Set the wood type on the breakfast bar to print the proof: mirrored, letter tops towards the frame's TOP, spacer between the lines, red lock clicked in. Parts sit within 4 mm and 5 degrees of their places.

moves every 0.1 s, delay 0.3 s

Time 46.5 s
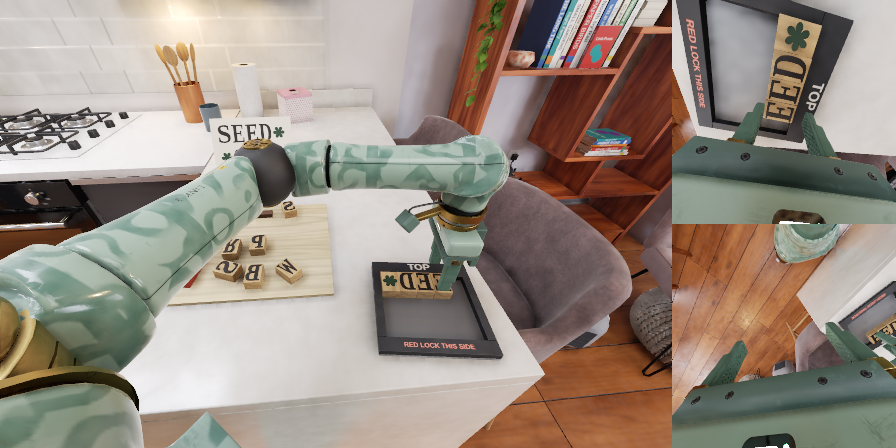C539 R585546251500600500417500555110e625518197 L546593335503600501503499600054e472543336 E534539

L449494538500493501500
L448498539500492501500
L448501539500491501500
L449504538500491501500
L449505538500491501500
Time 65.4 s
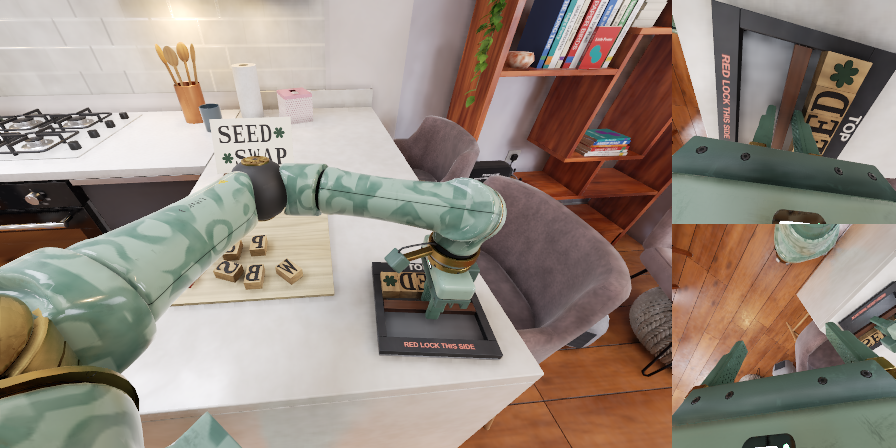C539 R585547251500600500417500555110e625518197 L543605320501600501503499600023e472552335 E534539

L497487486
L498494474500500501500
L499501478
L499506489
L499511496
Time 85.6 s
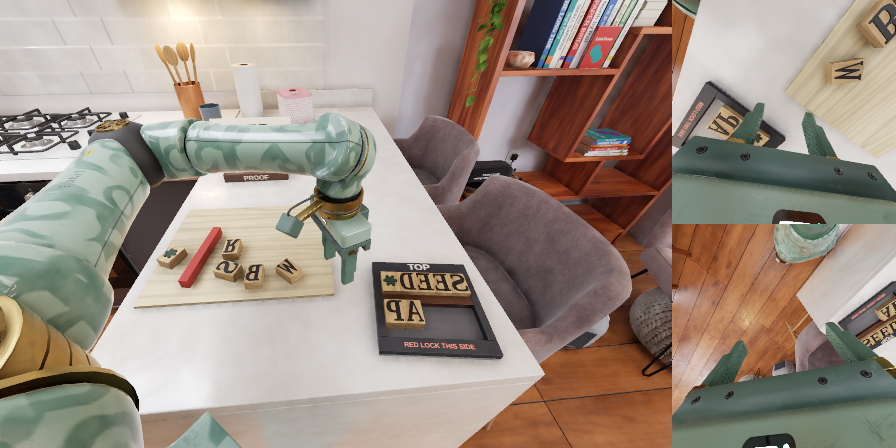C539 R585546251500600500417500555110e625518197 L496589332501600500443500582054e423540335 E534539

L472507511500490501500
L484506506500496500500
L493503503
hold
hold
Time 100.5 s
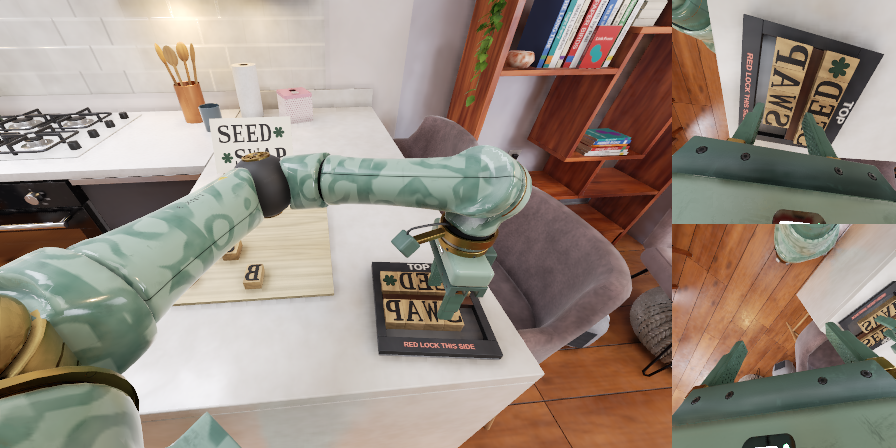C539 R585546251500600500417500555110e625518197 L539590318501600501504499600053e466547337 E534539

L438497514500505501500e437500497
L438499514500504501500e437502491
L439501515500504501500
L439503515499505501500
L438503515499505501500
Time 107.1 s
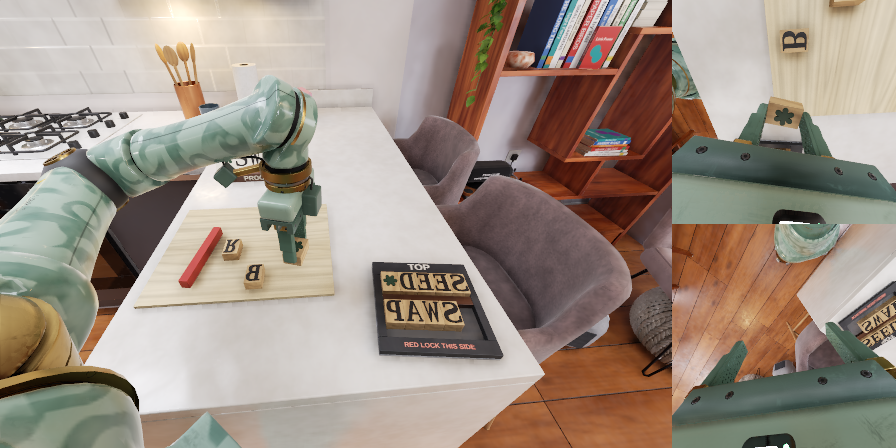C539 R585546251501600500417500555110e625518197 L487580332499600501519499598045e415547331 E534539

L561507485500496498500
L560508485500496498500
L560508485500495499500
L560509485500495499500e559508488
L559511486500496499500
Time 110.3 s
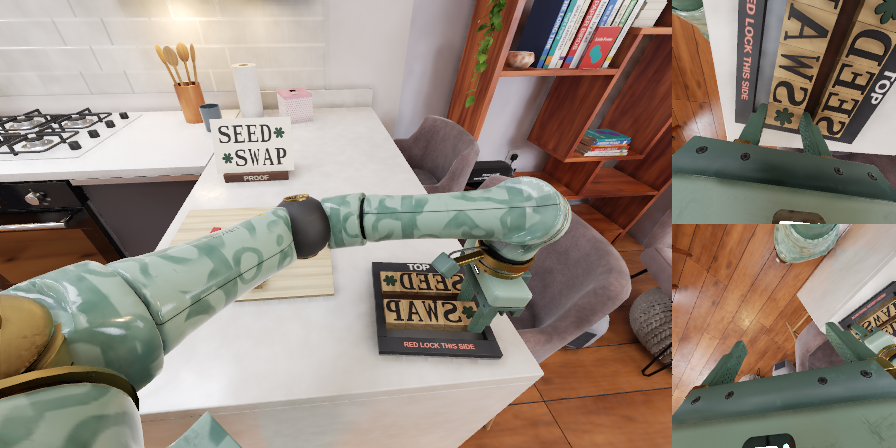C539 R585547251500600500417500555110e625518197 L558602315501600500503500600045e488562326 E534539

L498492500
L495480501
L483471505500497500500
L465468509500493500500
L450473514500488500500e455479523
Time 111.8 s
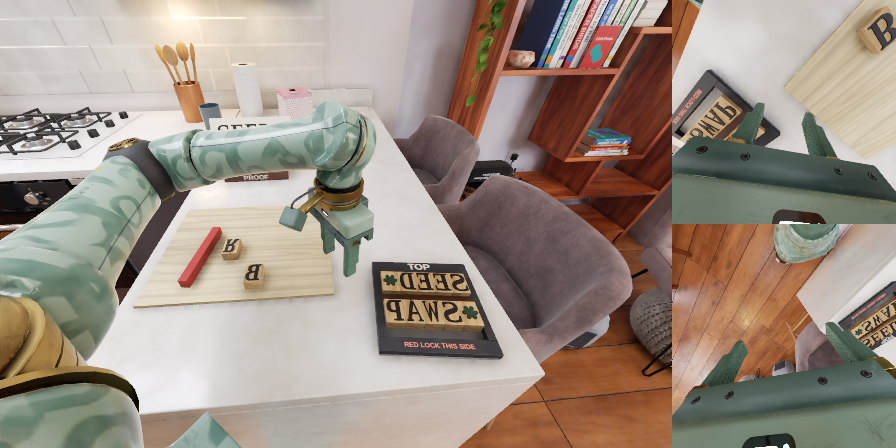C539 R585546251500600500417500555110e625518197 L499586332501600500440500580054e431546337 E534539

L436504518499474501500
L436504518500475501500
L436505517500476501500
L438505517500478501500
L441505517500481501500
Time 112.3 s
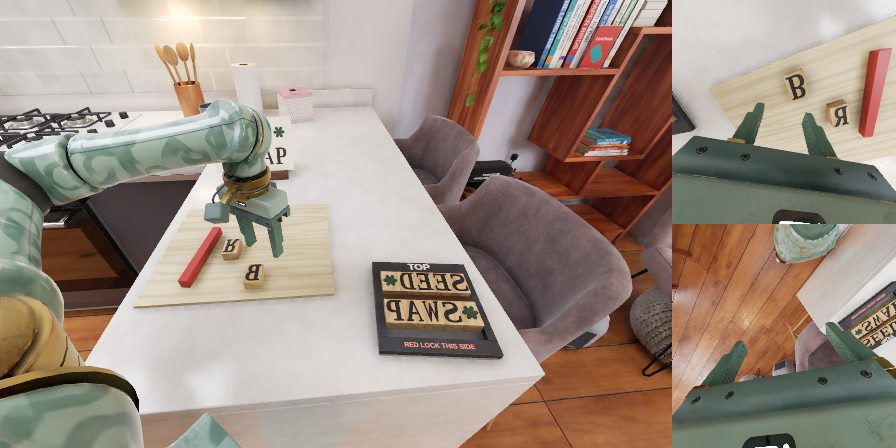C539 R585546251500600500417500555110e625518197 L460589343501600500407501538054e393542315 E534539

L450505514500486501500
L463506510500492501500
L478505505
L492502502501499500500
hold
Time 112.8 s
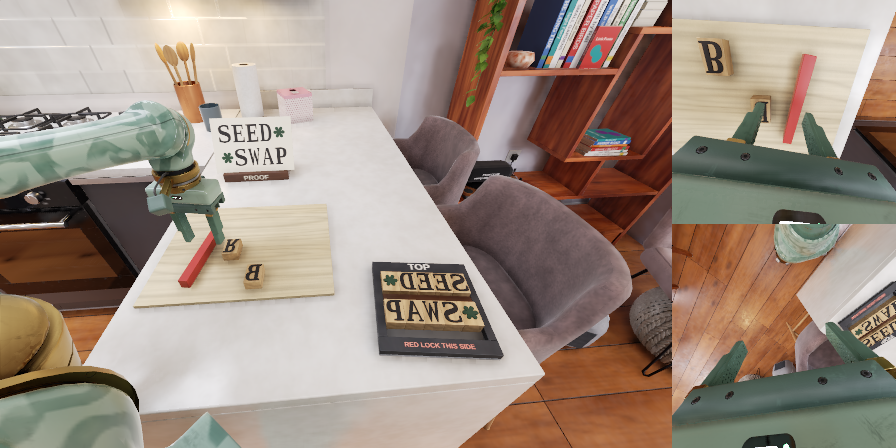C539 R585546251500600500417500555110e626518197 L431592351500600499400500508054e381537298 E534539

hold
hold
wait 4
L501505500500500500472
L501511500
L500514499
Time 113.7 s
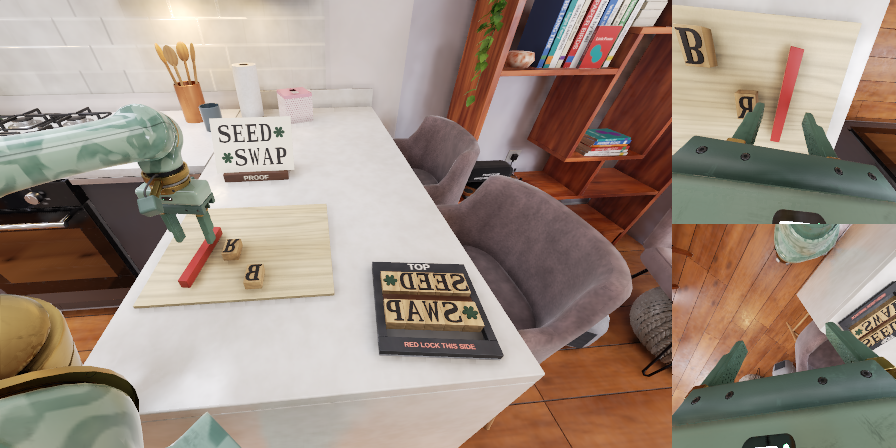C539 R585546251501600500417500555110e625518197 L429592351500600500400500507054e381537297 E534539

L500514499500499500500
L500512499
L500509500
L500505500
hold
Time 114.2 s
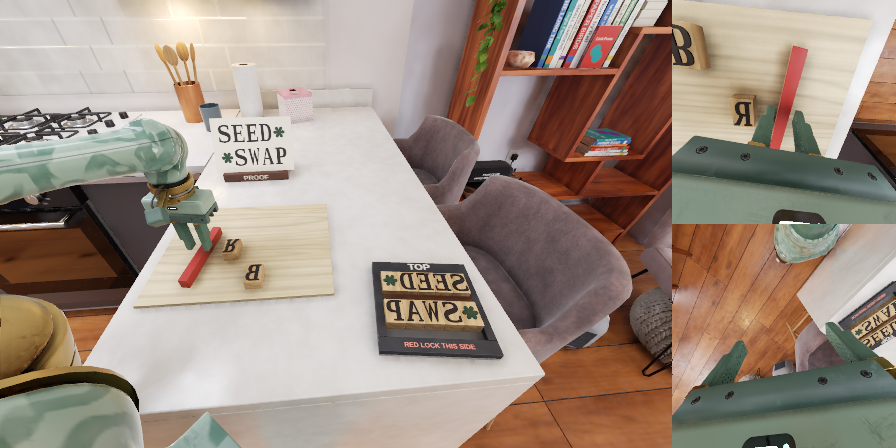C539 R585546251501600500417500555110e625518197 L429598351500600500400500506026e381537298 E534539

hold
L500499499500500500474
hold
hold
hold
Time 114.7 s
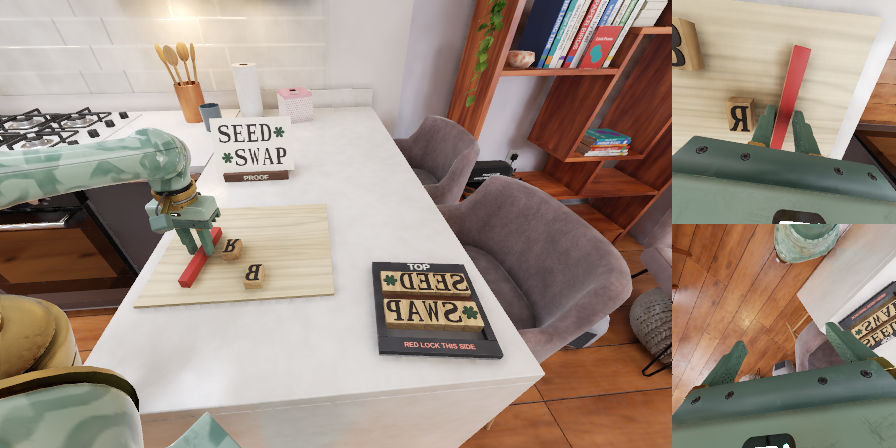C539 R585546251501600500417500555110e625518197 L429601351500600500400500506024e381537298 E534539

L500497500
L501487500
L504475498500501500500
L515465493500504500500
L529461488500508500500
L543470483500515500500
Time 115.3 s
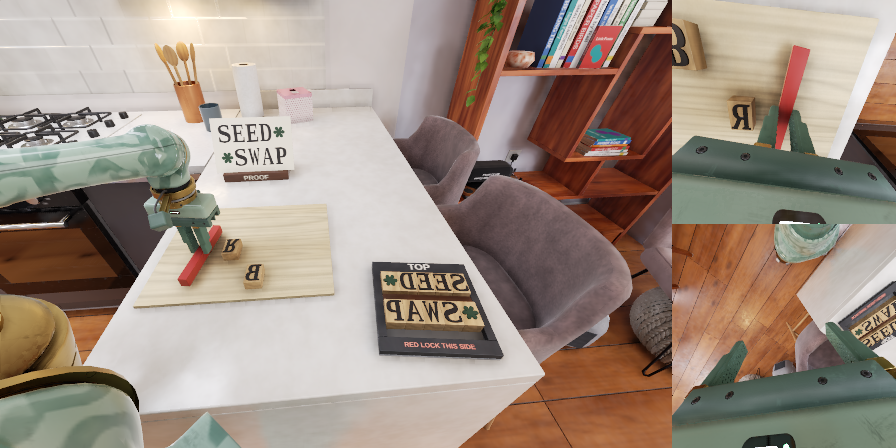C539 R585546251501600500417500555110e625518197 L430598351500600500400500506017e381537298 E534539

L553482479500521500500
L557491477499523500500
L558497477499524500500e533510540
L558500477500524500500
L558501477500524499500
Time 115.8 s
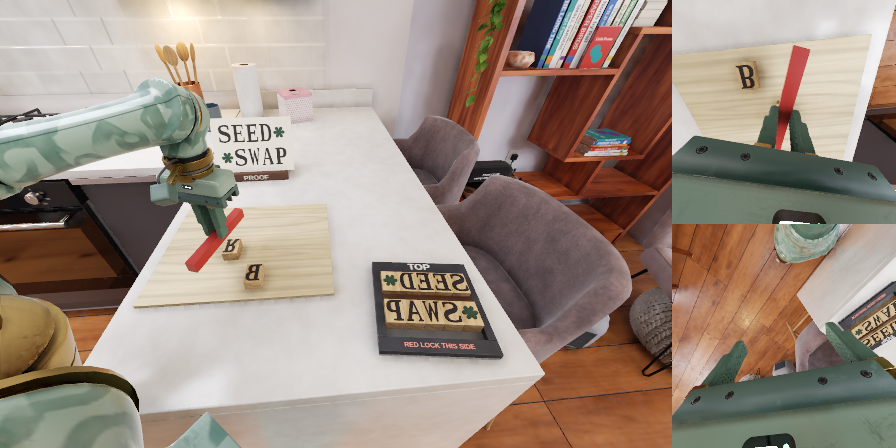C539 R585546251501600500417500555110e625518197 L451582343500600501405500532017e390540311 E534539

L558504476499525499500
L558504476500525499500
L558504476500525499500
L558505477500526499500
L558505477500526499500e566513515
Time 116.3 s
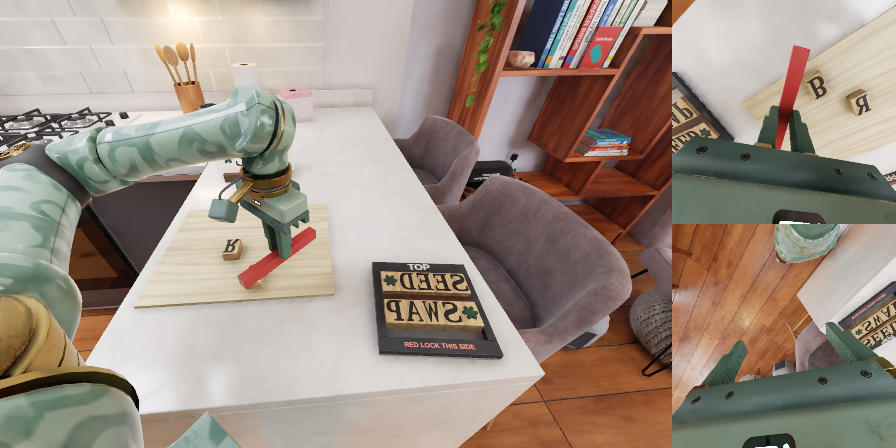C539 R585546251501600500417500555110e625518197 L483583330500600500430499571017e416544331 E534539

L558506476500525499500e567514508
L558507476499525499500e565514501
L557508477500524499500e563514495
L554510478500521499500e559516490
L550513480500517499500e552518486
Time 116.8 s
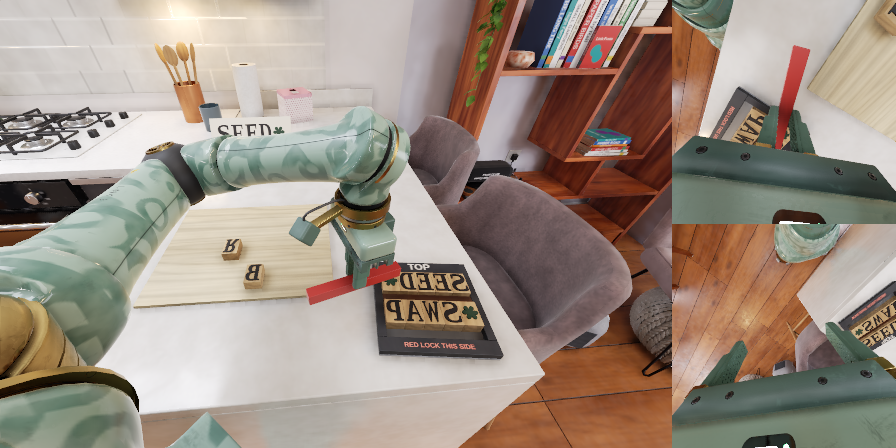C539 R585546251501600500417500555110e625518197 L512585319500600501467499595017e445549339 E534539

L537514485500510499500e536517486
L522513491500504499500
L510508496
hold
hold
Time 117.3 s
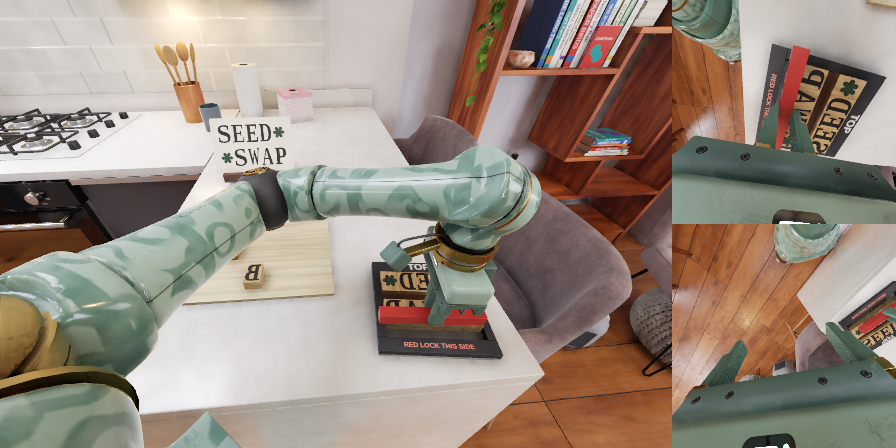C539 R585546251501600500417500555110e625518197 L539591308500600501502499600017e475556333 E534539

hold
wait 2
L499500500
L498500500
hold
hold
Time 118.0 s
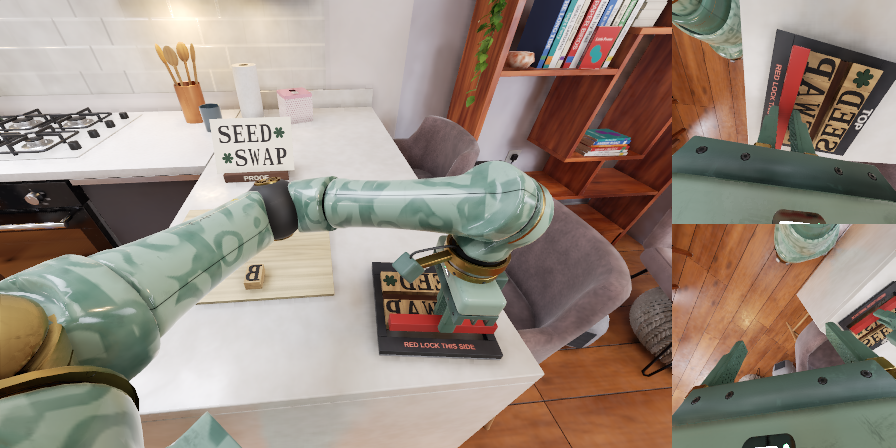C539 R585546251501600500417500555110e625518197 L542594307500600501503499600017e477559332 E534539

hold
L500501500
L499503500
L499507500
L499510500
L500507502
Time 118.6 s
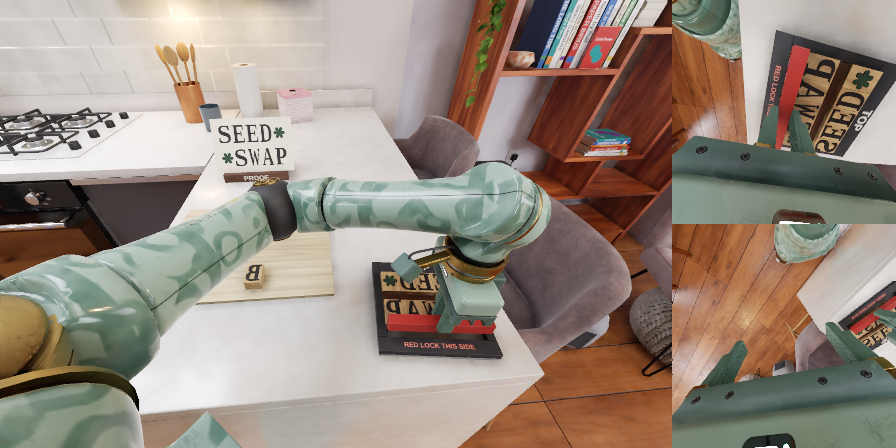C539 R585546251500600500417500555110e625518197 L542594307500600501503499600017e477559332 E534539

L500502503
L500502502500500503500
L501504501500500506500
L502503501
L503501501
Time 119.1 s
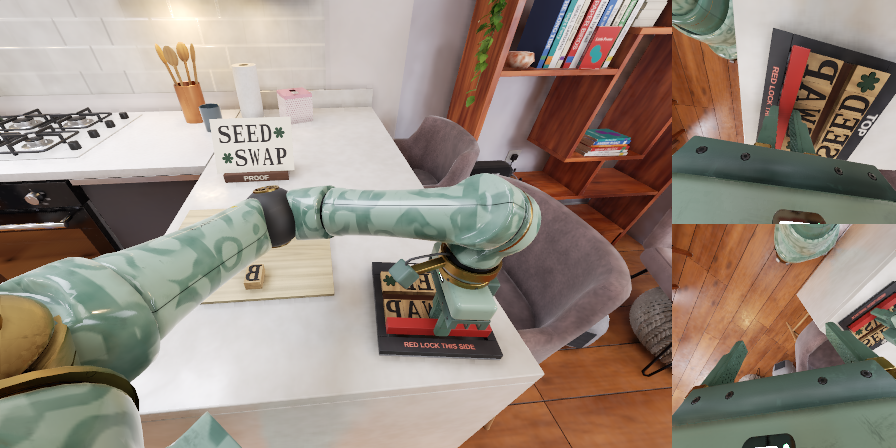C539 R585546251501600500417500555110e625518197 L542598308500600500503500600017e476562332 E534539

L501501501501500497500
L500502501501500494500
L500502501500500495500
hold
hold
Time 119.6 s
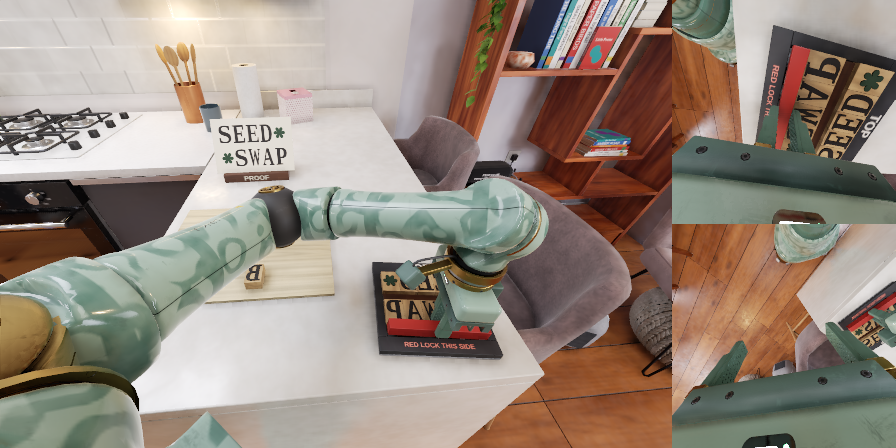C539 R585546251501600500417500555110e626518197 L543600308499600500503500600017e477563331 E534539

hold
L500499501501500500510
L500499501501500500506
L500500500
L500500499
hold
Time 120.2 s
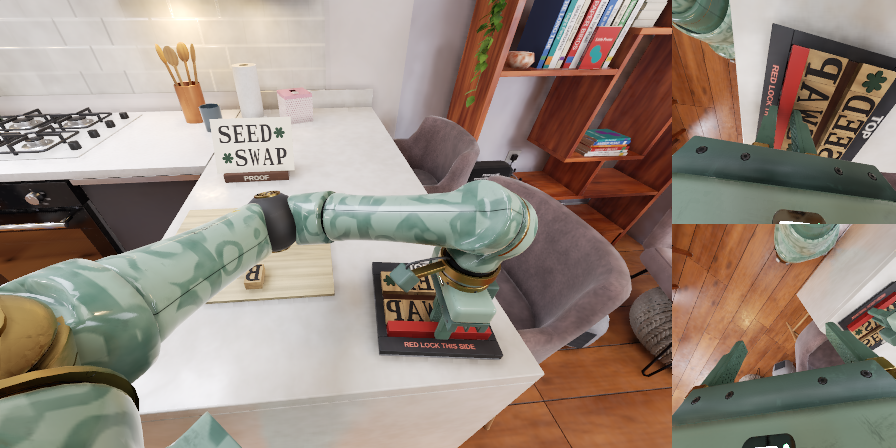C539 R585546251501600500417500555110e626518197 L543600308501600500503500600027e476564331 E534539

hold
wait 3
L498499498500500500477
L498498497500500501500e501501500
L498499498
L499502499
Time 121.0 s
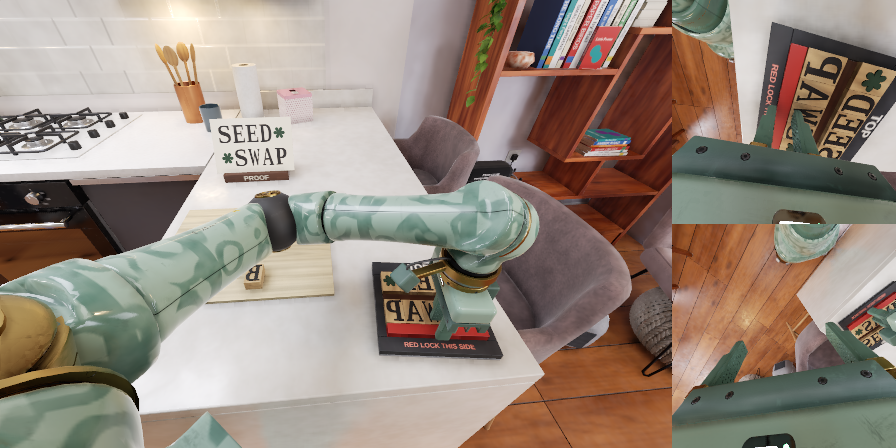C539 R585546251501600500417500555110e625518197 L543600308501600501503499600023e476564331 E534539

L500503500
L500503500
L500502499
hold
hold
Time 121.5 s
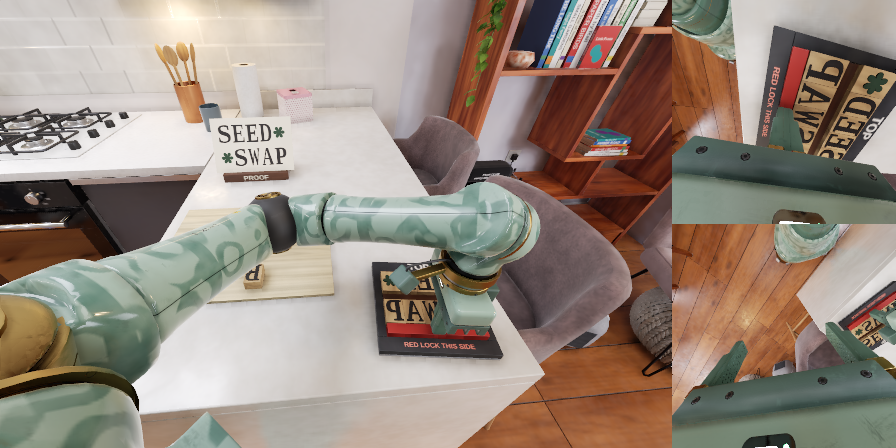C539 R585546251501600500417500555110e625518197 L542600307500600501503500600000e477565331 E534539

L499504499
L499507499
L499510499
L499512500
L499513500
L499514500
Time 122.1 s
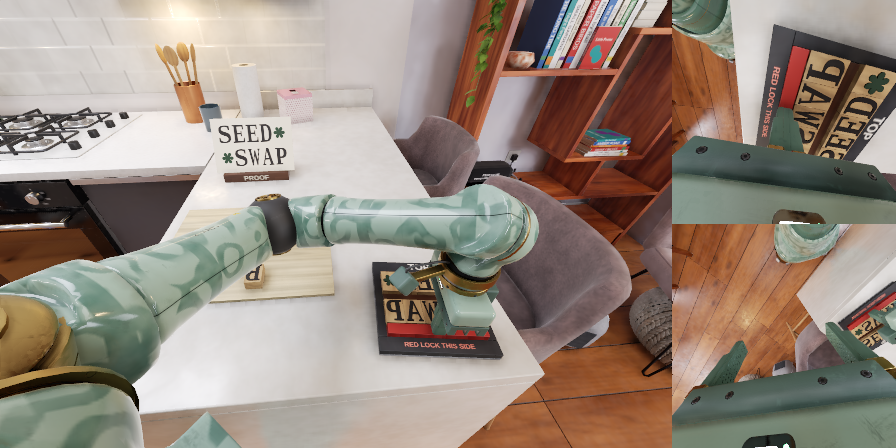C539 R585546251501600500417500555110e626518197 L542601308500600501503499600000e477565331 E534539

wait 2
L499506500
L499499500
L499491499
L499484499
L499480500e502486503
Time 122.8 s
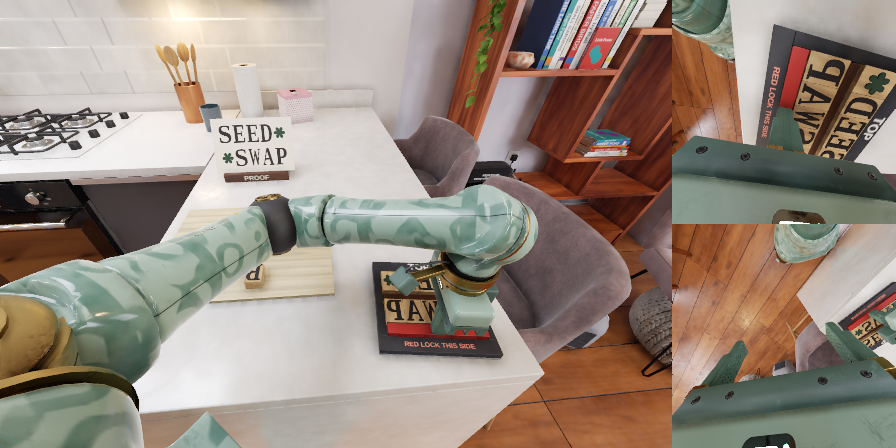C539 R585546251501600500417500555110e626518197 L542601308500600501503499600000e477565331 E534539

L500480500
L500487500
L500495499
hold
hold
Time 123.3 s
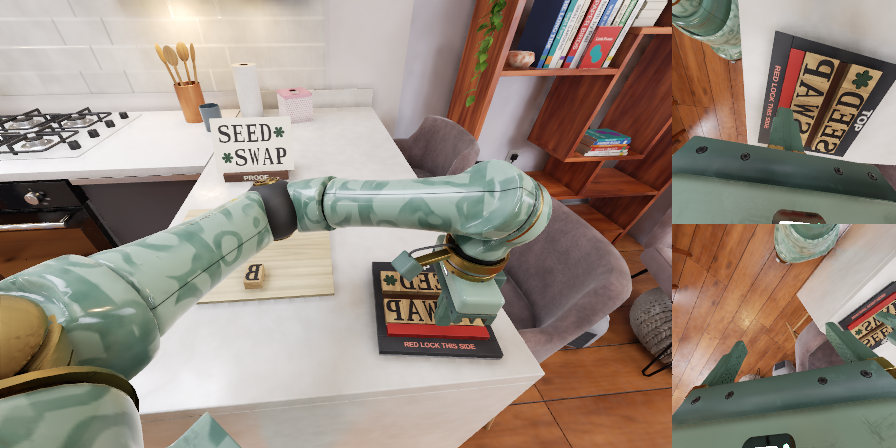C539 R585546251501600500417500555110e625518197 L542592307500600501503499600000e477557332 E534539

L500493500500500500540
L499484500500500500540
L499472500500500500540
L499462500500500500540
L500458500500500500531
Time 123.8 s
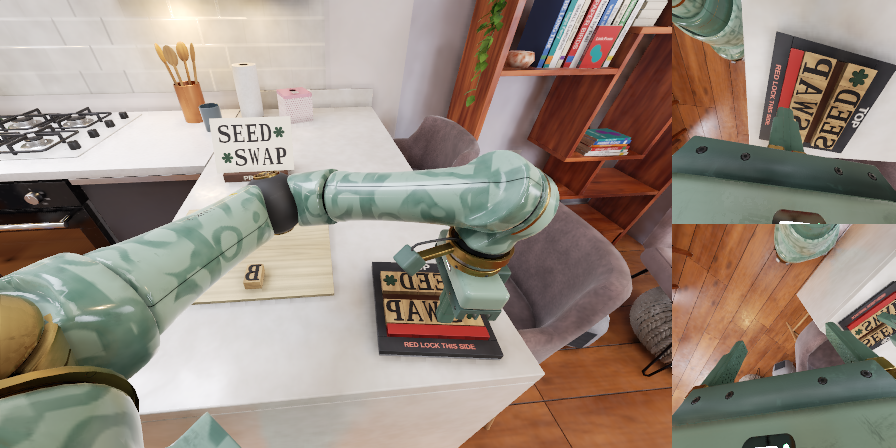C539 R585546251501600500417500555110e625518197 L542589307500600500503500600024e478553333 E534539

L500459500
L499468499
L499480499
L500491500
hold
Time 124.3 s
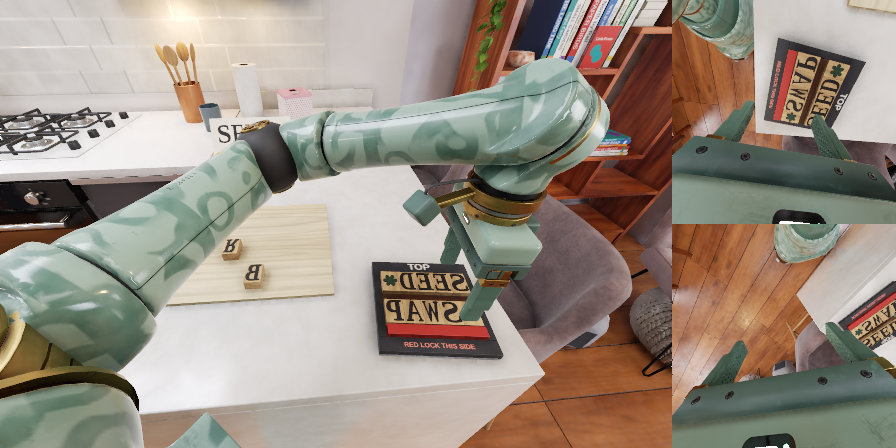C539 R585546251501600500417500555110e625518197 L542569307500600501503499600080e478534334 E534539

hold
hold
hold
hold
hold
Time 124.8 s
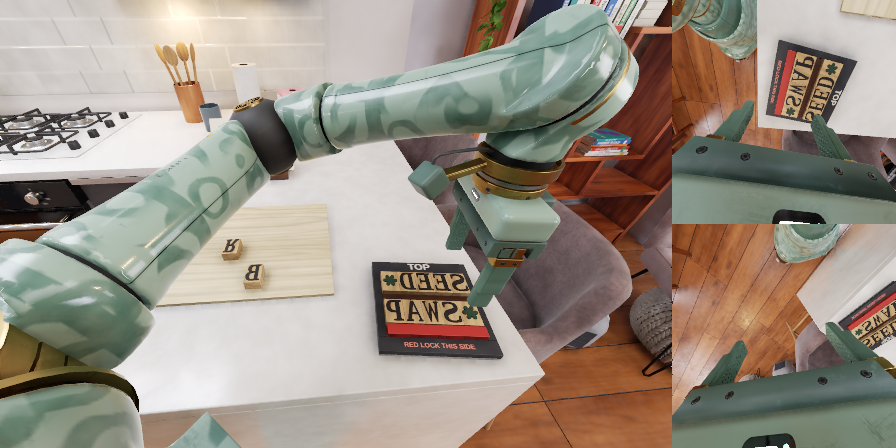C539 R585546251500600500417500555110e625518197 L542565307500600500503500600080e478532333 E534539

hold
hold
hold
hold
hold
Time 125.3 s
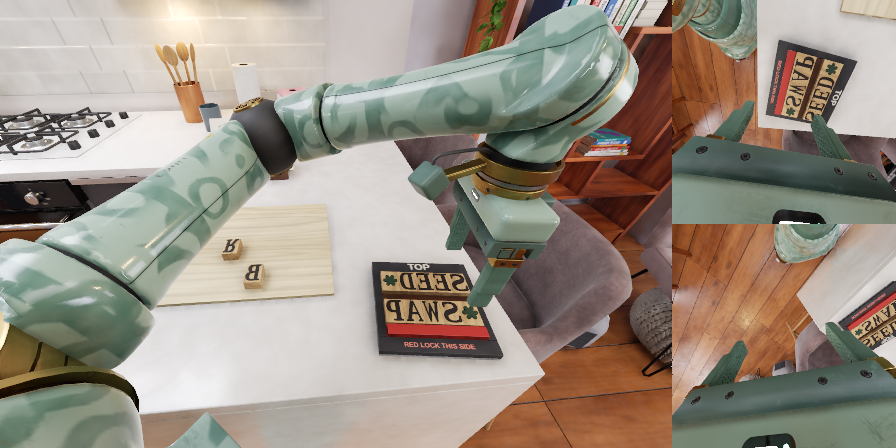C539 R585546251501600500417500555110e625518197 L542565307500600500503500600080e478532333 E534539

done
